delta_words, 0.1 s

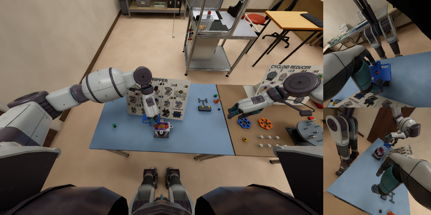R 400 529 246, 0 100 -1, -100 0 0, 21, tips 22 29 154, 22 86 155, 9 54 93. L -60 582 264, 0 100 0, -40 0 92, 36, tips 23 -20 141, 23 -97 143, 9 -55 79. Base. Head 0 60. Camera 748, 0 87 50, 100 0 0

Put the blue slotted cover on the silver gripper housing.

R right 0 tipaway 0 open 1t500500500i500501501m499500500 L right 44 down 6 near 19 cw 2 close 15t500493499i501507499m500500500 B500500500
